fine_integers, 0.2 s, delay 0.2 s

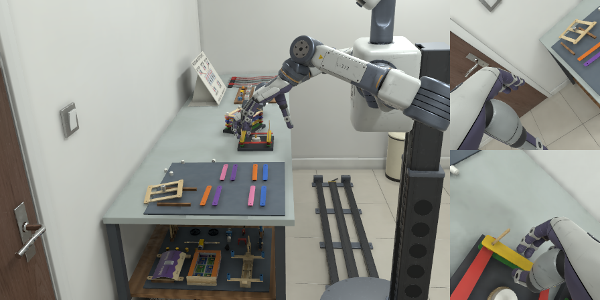R 584 -386 52, 0 1 -100, 100 8 1, 24, tips 15 27 125, 23 66 126, 6 66 126, -9 40 65, -21 39 59. L 374 388 368, 0 0 -100, -100 0 0, 96, tips 15 12 123, 21 -106 124, 4 -106 125, -13 -107 122, -28 -104 102. Base. Camera 236 1556 761, 20 -91 -37, -98 -20 -6
58359,-38550,5188,-21273,-23098,-132,2413,1474,2703,12489,2344,6616,12594,650,6616,12577,-940,4011,6545,-2148,3938,5908,37407,38810,36766,22218,-22204,6,9600,1510,1201,12308,2107,-10566,12423,401,-10620,12530,-1251,-10691,12154,-2811,-10438,10222,0,0,0

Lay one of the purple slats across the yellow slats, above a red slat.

58383,-38344,10957,-21274,-23097,-132,2386,1463,2718,12488,2335,6601,12595,652,6600,12580,-941,4013,6554,-2134,3939,5920,37403,38812,36768,22218,-22204,7,9600,1510,1201,12308,2107,-10566,12423,401,-10619,12530,-1251,-10691,12154,-2811,-10437,10222,-1,6,0
